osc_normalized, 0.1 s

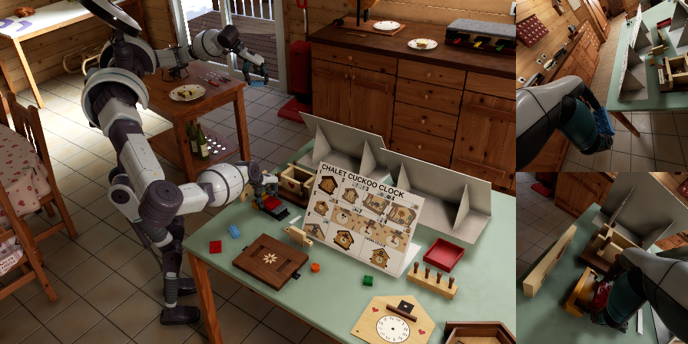R 539 -236 45, 0 -1 -100, 79 61 -1, 36, tips 21 19 153, 21 96 154, 9 55 79. L 573 298 353, 1 0 -100, -97 26 -1, 34, tips 20 -24 153, 21 -101 155, 8 -56 78. Base. Camera 446 -1796 1295, 3 82 -58, 99 -10 -9

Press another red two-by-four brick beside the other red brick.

[-0.004, -0.003, -0.006, 0.000, 0.000, 0.000, 0.65, 0.000, 0.000, 0.000, 0.000, 0.000, 0.000, 0.000, 0.000, 0.000, 0.000, 0.000, 0.000, 0.000, 0.000, 0.000, 0.68, 0.000, 0.000, 0.000, 0.000, 0.000, 0.000, 0.000, 0.000, 0.000, 0.000, 0.000, 0.000]
